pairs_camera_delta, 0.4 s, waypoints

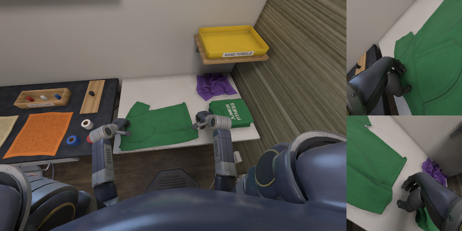R 163 52 763, 1 53 85, -23 -82 52, 36, tips 15 21 124, 21 72 125, 4 72 126, -13 72 121, -27 74 109. L -292 90 778, 0 50 87, -7 86 -50, 40, tips 15 -21 125, 21 -77 125, 4 -74 125, -12 -70 121, -28 -72 109. Base. Head -6 60. Camera 1536, 0 -50 -87

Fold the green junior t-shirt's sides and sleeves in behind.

R: position x=-17 y=-59 z=+10 rotation rx=+1.8 ry=-13.6 rz=-21.7 grip=-1 thumb thumb_x=+0 thumb_y=+0 thumb_z=+0 index index_x=+0 index_y=+1 index_z=+0 middle middle_x=+0 middle_y=+0 middle_z=+0 ring ring_x=+0 ring_y=+0 ring_z=+0 little little_x=+0 little_y=+0 little_z=+0 | L: position x=+0 y=+0 z=+1 rotation rx=-0.1 ry=+0.0 rz=+0.0 grip=-1 thumb thumb_x=+0 thumb_y=+0 thumb_z=+0 index index_x=+0 index_y=+1 index_z=+0 middle middle_x=+0 middle_y=+0 middle_z=+0 ring ring_x=+0 ring_y=+0 ring_z=+0 little little_x=+0 little_y=+0 little_z=+0 | base forward=+0 left=+0 turn_left=+0.0
